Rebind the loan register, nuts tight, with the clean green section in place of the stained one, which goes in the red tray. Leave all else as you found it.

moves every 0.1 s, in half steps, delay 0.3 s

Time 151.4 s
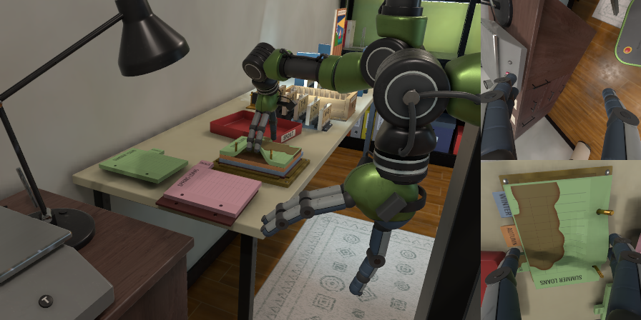C523 R519605531498600495456495410126t500426646i512578645m488579645e577538467 L526582364441581506581559494126t500575645i512426647m488426647e625512340

R500492500538500481500i500496502m500495502
R498492499540500482500i500495503m500494503
R498494499541500481500i500493504m500492504
R498492499541500481500i500491504m500490504
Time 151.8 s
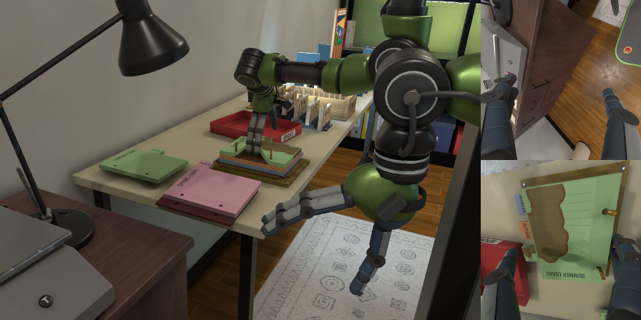C523 R519602531510597520457522412126t500424645i512581642m488582643e579538467 L526582364441581506581559494126t500575645i512426647m488426647e625512340

R498492499541500481500i500489505m500488505
R497494498541500481500i500487506m500486506
R497496498541500481500i500486506m500485507
R498496499542500479500i500485506m500484507
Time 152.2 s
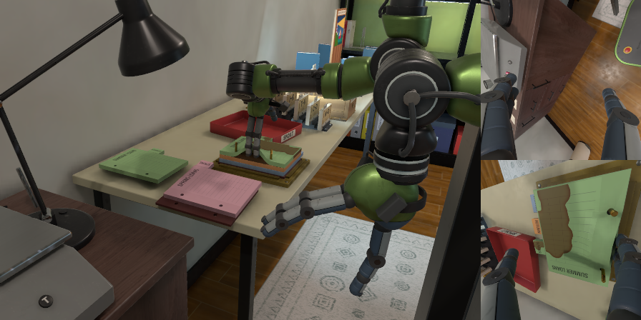C523 R518599530520589541461546420126t500424645i512584642m488584642e578538468 L526582363441581506581559494126t500575645i512426647m488426647e625512340

R498498499542500479500i500483507m500482508
R496498495542500479500i500489504
R493496489538500481500t500504501m500495502
R493496489526500488500t500506502
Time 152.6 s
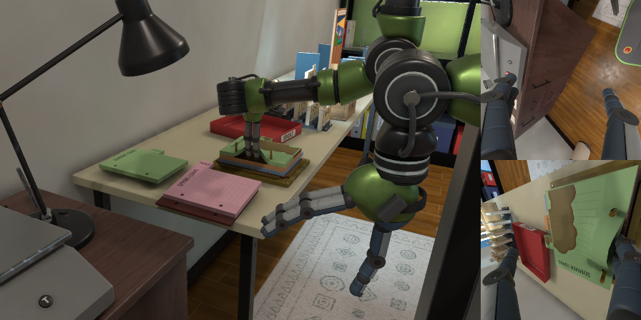C523 R518597528528577557466564431126t500424645i512577645m488577645e575538470 L526582363441581506581559494126t500575645i512426647m488426647e625512340

Rt500512504i500495501m500495501
R498502499t500518505i500489502m500490502
Rt500518504i500488502m500489502
R499504502t500515503i500489502m500490502
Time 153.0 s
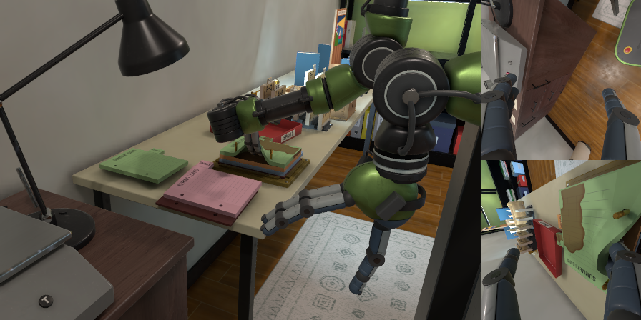C523 R517595527535559573474581447124t500427646i512567648m488568649e568538471 L526582364441581505581559494126t500575645i512426647m488426647e625512340

R499504502t500506501i500493501m500494501
R499504502t500504501i500494501m500495501
R499504502t500500501i500497501m500498501
R500504500t500502500i500496501m500497501
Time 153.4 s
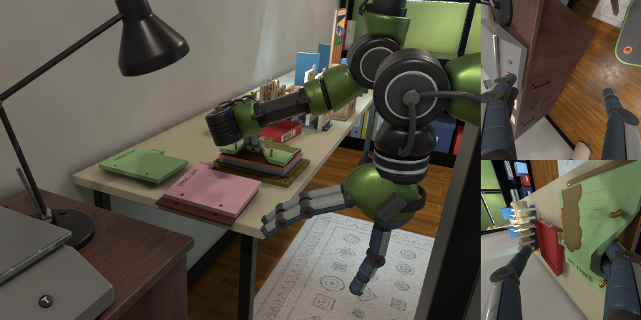C523 R516595526535558574475582448097t500446651i512559650m488559650e568538471 L526582364441581506581559494126t500575645i512426647m488426647e625512340

Rt500499500i500498501m500499501
R500502500t500502500i500496501m500497501
R499502502t500499500i500498501m500499500
R497502501t500501500i500496500m500497500
